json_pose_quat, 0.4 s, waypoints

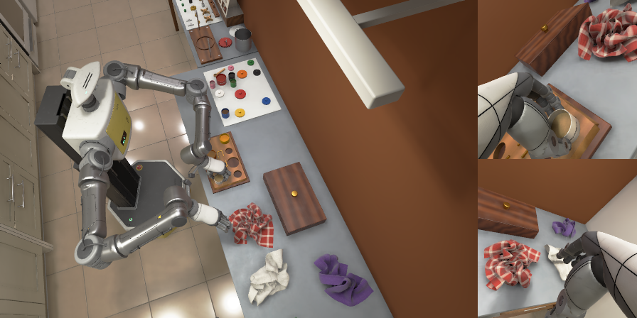R 577 -459 1116, 0 0 -100, 97 -26 0, 104, tips 9 -10 133, 25 112 135, 7 113 135, -11 113 131. L 571 -178 901, -1 -1 -100, -100 4 0, 40, tips 14 -21 134, 26 -78 135, 7 -77 136, -11 -46 60. Base. Camera 723 -833 2366, -3 46 -89, 100 1 -3
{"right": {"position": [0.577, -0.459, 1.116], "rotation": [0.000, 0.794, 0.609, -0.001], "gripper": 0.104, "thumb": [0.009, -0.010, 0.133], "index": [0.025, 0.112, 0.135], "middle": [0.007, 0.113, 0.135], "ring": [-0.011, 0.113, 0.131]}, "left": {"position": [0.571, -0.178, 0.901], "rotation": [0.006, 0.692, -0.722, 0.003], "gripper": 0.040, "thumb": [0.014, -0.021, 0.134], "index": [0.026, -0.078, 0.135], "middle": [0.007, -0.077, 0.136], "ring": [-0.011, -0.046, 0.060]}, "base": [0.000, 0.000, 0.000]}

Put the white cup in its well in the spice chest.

{"right": {"position": [0.577, -0.458, 1.116]}, "left": {"position": [0.571, -0.179, 0.899], "rotation": [0.001, 0.692, -0.722, -0.003], "gripper": 0.025, "thumb": [0.014, -0.038, 0.131], "index": [0.025, -0.070, 0.133], "middle": [0.007, -0.069, 0.133], "ring": [-0.011, -0.045, 0.061]}}
